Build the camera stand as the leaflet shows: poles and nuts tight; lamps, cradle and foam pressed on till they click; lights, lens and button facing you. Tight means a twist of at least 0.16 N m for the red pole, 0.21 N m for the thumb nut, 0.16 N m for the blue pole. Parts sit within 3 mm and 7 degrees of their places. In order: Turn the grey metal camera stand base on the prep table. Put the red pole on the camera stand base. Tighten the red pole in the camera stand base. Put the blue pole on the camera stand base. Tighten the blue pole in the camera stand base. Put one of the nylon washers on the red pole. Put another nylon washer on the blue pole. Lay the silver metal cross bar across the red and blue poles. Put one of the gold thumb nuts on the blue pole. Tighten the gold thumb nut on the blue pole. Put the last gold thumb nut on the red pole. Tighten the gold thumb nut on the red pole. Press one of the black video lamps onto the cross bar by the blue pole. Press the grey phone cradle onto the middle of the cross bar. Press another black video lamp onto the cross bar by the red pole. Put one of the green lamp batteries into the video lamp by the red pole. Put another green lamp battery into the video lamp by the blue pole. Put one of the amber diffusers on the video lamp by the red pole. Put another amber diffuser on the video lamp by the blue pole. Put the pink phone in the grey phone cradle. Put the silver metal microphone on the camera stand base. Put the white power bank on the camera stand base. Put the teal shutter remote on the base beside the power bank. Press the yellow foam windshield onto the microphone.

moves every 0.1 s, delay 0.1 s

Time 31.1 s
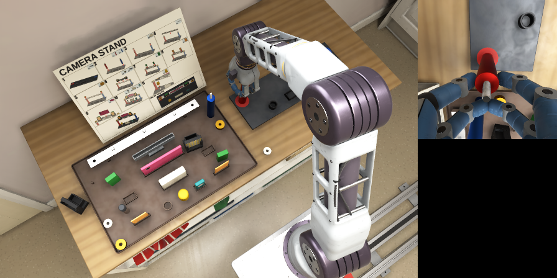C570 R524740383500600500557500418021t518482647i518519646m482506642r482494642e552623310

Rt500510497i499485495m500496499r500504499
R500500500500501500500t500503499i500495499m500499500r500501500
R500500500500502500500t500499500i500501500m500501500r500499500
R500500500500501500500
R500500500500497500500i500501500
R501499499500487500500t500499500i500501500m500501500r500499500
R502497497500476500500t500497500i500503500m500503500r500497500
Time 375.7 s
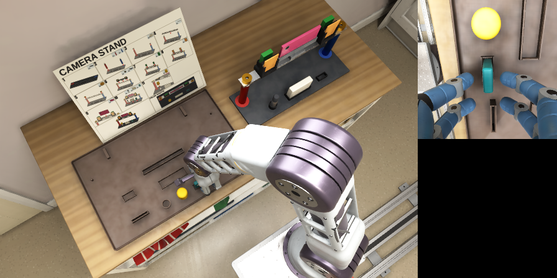C570 R494761313500600500449500586032t518476646i518524646m482524646r482476646e535618284

hold
Rt500503500i500497500m500497500r500502500
Rt500504500i500495500m500495500r500503500
Rt500504500r500504500
Rt500504500i500495500m500495500
Rt500504500i500495500m500495500r500503500
Rt500504500i500495500m500495500r500503500
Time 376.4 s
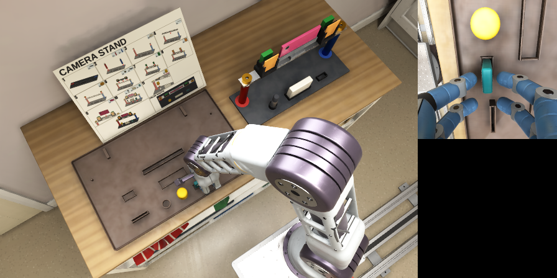C570 R494761313500600500449500586021t518481646i518518647m482519646r482480646e535618284

Rt500504500i500495500m500495500r500503501
Rt500504500i500495500m500495500r500503501
Rt500504500i500495500m500495500r500504500
Rt500504500i500495500m500495500r500505500
Rt500499500i500500499m500495500r500505500
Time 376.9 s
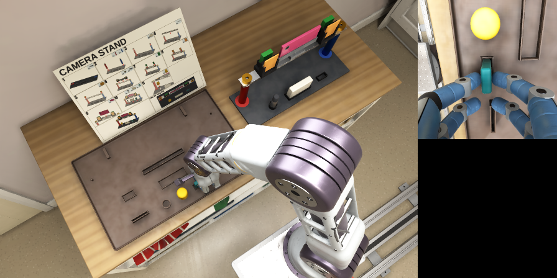C570 R494761313500600500449500586010t518487647i518512647m482511647r482484647e535618284

Ri500500499m500495500r500505500
Rm500495500r500505500
Rr500505500
Rr500505500
Rr500503500
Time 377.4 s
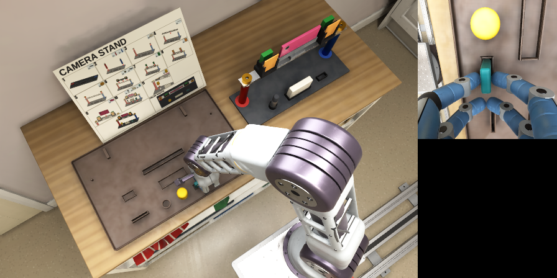C570 R494761313500600500449500586011t518485647i518513646m482506647r482491647e535618284

Rt500504499i500494498m500493497r500506497
Rt500509497i500488496m500487494r500511494
Rt500511496i500485494m500484492r500515492
hold
R501495500i500486494m500485492
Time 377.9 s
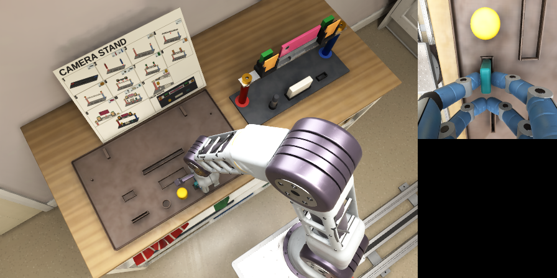C570 R494761313500600500449500586007t518487646i518511646m482504646r482493646e535618284

R502487502
R510479508
R523475518
R537474529
R546477538
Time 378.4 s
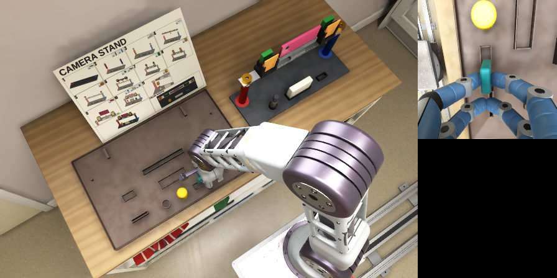C570 R500752318500600500449500586007t518487646i518510646m482504646r482493646e546613281

R552482543
R556488545
R557491546500499499500
R557492546
R557493546
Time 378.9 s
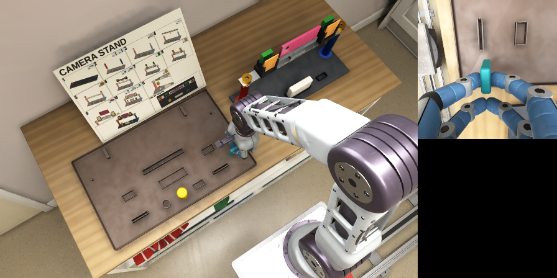C570 R528744340499600499448500586007t518487646i518510646m482504646r482493646e559612285

R557494546
R557495546
R557496546
R557497546
R557497547501499499500
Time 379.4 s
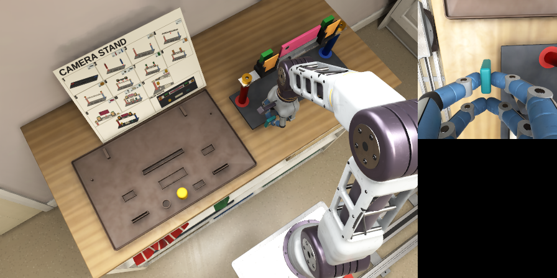C570 R557741363499600499448500586007t518487646i518510646m482504646r482493646e568615296

R558497547
R558498546
R557499546
R557501546
R555507545
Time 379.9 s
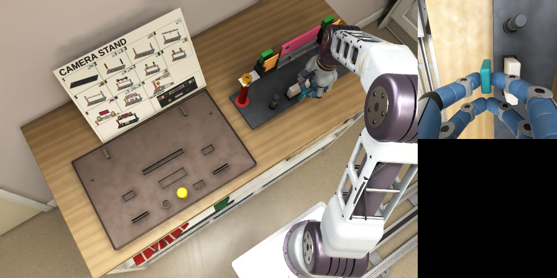C570 R586740386499600499448500585007t518487646i518510646m482504646r482493646e579623312

R552516543
R542523539
R529525534
R513522528
R499518523
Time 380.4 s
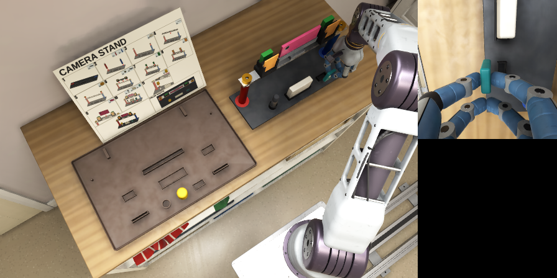C570 R608749406500600499448501585007t518487646i518510646m482504646r482493646e589637330

R493512516
R494506508
hold
hold
hold
